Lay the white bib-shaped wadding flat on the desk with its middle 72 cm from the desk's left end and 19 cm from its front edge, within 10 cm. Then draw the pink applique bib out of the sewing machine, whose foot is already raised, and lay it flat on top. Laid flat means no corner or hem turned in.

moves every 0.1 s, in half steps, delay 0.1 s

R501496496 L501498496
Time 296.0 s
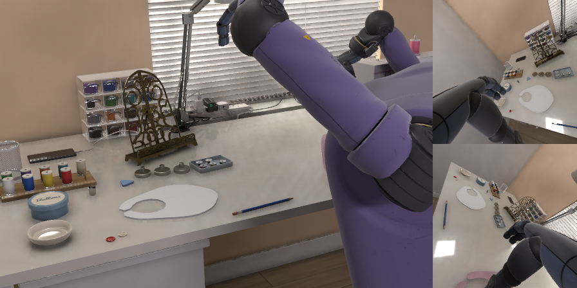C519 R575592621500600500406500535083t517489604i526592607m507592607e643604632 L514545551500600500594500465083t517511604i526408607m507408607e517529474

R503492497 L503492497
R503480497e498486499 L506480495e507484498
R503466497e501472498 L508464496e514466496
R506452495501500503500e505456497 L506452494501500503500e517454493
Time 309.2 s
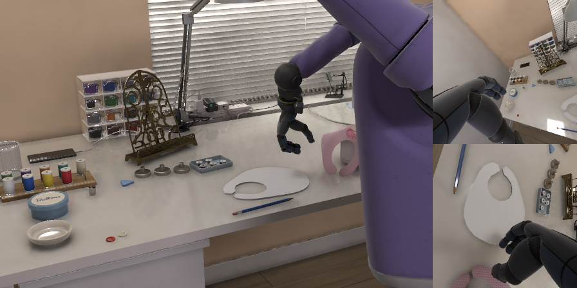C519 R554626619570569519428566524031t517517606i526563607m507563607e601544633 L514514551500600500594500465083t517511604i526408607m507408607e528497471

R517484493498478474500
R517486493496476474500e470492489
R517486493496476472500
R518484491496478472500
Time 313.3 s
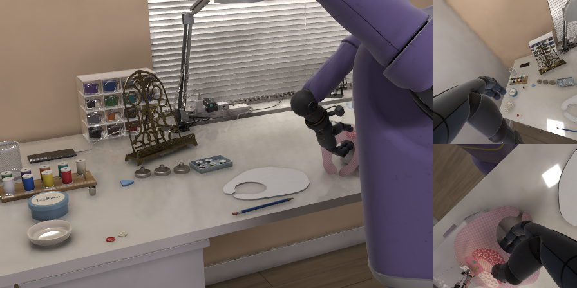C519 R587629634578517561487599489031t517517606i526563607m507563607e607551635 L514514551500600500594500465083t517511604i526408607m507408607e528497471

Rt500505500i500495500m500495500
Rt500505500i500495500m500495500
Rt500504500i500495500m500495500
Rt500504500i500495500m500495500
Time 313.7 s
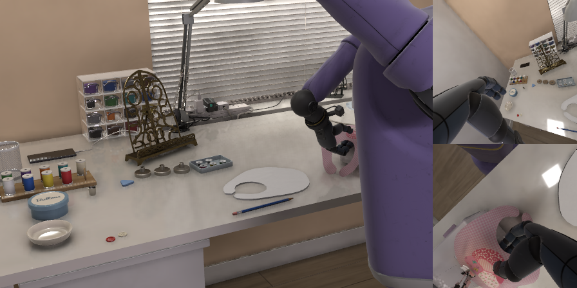C519 R587629634578517561487599489018t517524606i526557607m507557607e607551635 L514514551500600500594500465083t517511604i526408607m507408607e528497471

Rt500505500i500495500m500495500
Rt500505500i500495500m500495500
Rt500505500i500495500m500495500
Rt500505500i500495500m500495500
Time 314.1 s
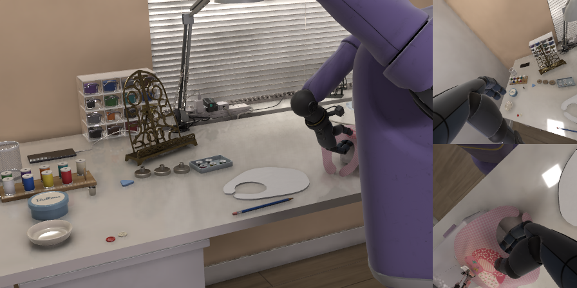C519 R587629634578517561487599489006t517529606i526550607m507550607e607551635 L514514551500600500594500465083t517511604i526408607m507408607e528497471

Rt499505500i500495500m500495500
Rt499506500i500495500m500495500
R495496496t500506500i500495500m500495500
R486496491t500506500i500494500m500494500
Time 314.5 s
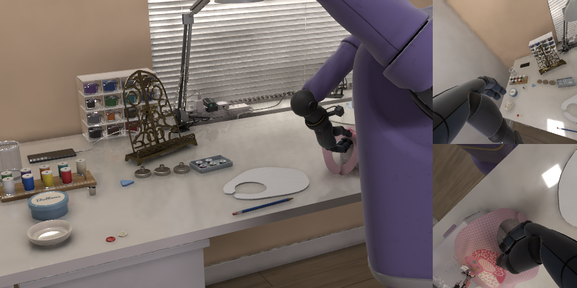C519 R587629634578517561487599489000t517533606i526545607m507545607e606551635 L514514551500600500594500465083t517511604i526408607m507408607e528497471

R474496483t500506499i500498499m500498499
R464494476t501517494i500490495m500493497
R454492473t503531487i500480489m500487494
R446490473t505537481i500475484m500483492
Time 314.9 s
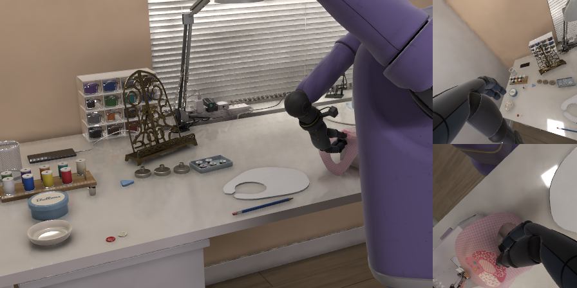C519 R580628631578517561487599489000t517535607i526545608m507545608e599552632 L514514551500600500594500465083t517511604i526408607m507408607e528497471

R444488472
R444484472
R453484475t504537481
R466488483
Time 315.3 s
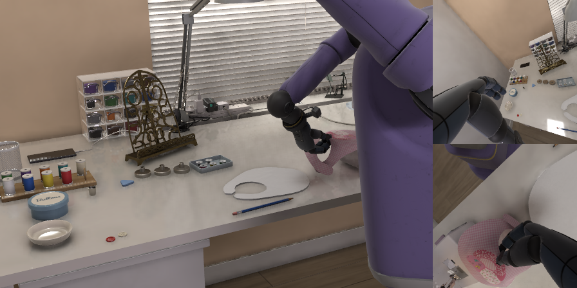C519 R568626625578517561487599489000t517535607i526543608m507543608e589553628 L514514551500600500594500465083t517511604i526408607m507408607e528497471

R480492490
hold
hold
hold
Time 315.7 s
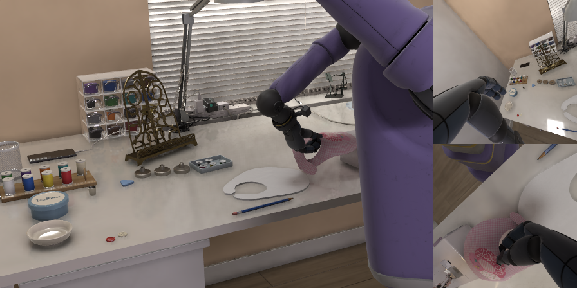C519 R564625624578517560487599489000t517536607i526543608m507543608e587553627 L514514551500600500594500465083t517511604i526408607m507408607e528497471

hold
hold
hold
hold
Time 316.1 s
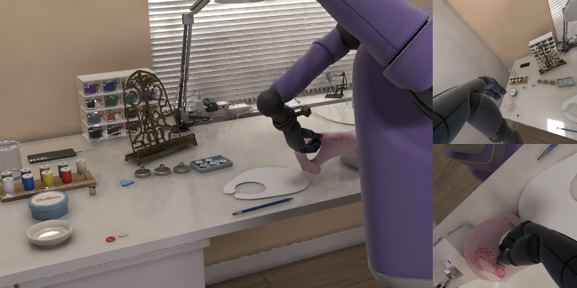C519 R564625624578517561487599489000t517536607i526543608m507543608e587553627 L514514551500600500594500465083t517511604i526408607m507408607e528497471

hold
hold
hold
hold
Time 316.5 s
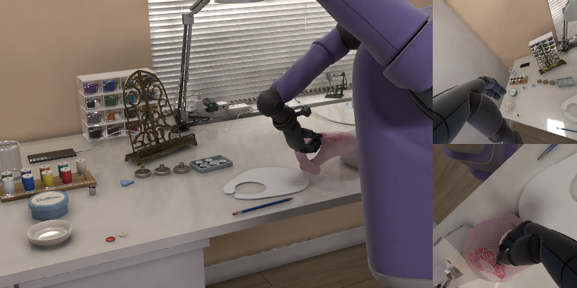C519 R564625624578517561487599489000t517536607i526543608m507543608e587553627 L514514551500600500594500465083t517511604i526408607m507408607e528497471

hold
hold
hold
hold
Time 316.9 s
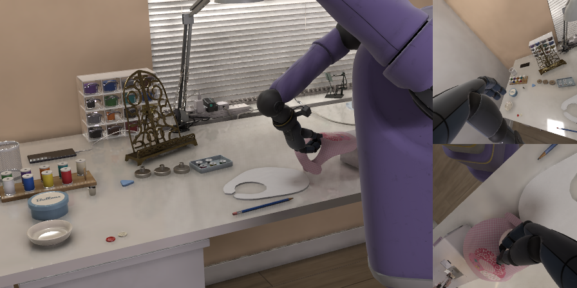C519 R564625624578517561487599489000t517536607i526543608m507543608e587553627 L514514551500600500594500465083t517511604i526408607m507408607e528497471

hold
R488496492497498503500e489494495
R473496485493498508500
R450496480489500515500
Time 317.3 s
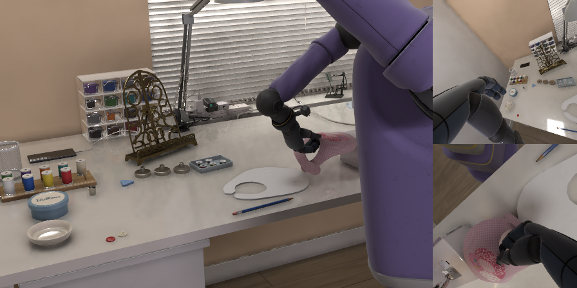C519 R561625623577521561484598487000t517536607i526543608m507543608e585552626 L514514551500600500594500465083t517511604i526408607m507408607e528497471

R432494477485500521500
R417494470480500525500
R409492463476498528500
R410492459478498531500
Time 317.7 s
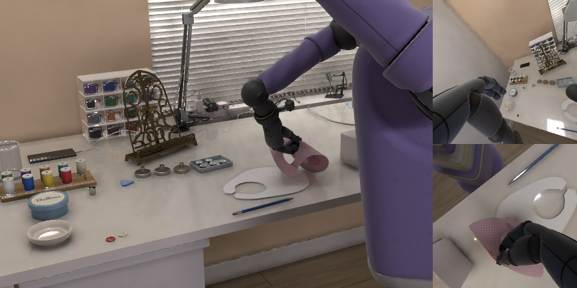C519 R544625617571542556468591473000t517536607i526543608m507543608e580552623 L514514551500600500594500465083t517511604i526408607m507408607e528497471

R415494457478500529500e472500476
R430500455478500529500e480502483
R443506455479500527500e487508488
R452518458483500522500
